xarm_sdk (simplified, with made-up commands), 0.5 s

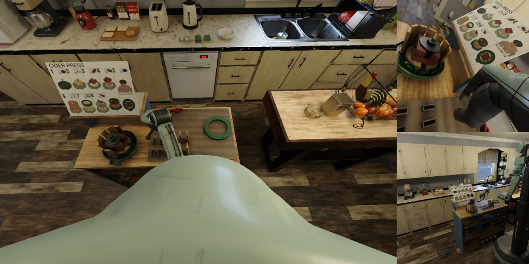R 547 279 999, 12 -2 -99, 59 81 6, 9, tips 19 36 148, 21 76 150, 8 52 89, -14 48 79. Base. Camera 96 2 1743, 50 1 -87, 3 -100 0
arm.set_servo_cartesian([546.6, 279.0, 998.9, 176.8, 6.1, 143.6])
arm.set_gripper_position(64)
arm.move_thumb(19.3, 36.4, 148.4)
arm.move_index(20.8, 76.3, 150.0)
arm.move_middle(8.1, 52.0, 89.5)
arm.move_ring(-13.6, 48.2, 79.5)
base.move(0.0, 0.0, 0.0)

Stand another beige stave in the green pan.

arm.set_servo_cartesian([543.1, 185.5, 992.9, 176.8, 8.2, 165.3])
arm.set_gripper_position(65)
arm.move_index(20.8, 76.5, 150.0)
arm.move_middle(8.1, 52.1, 89.6)
arm.move_ring(-13.6, 48.2, 79.6)
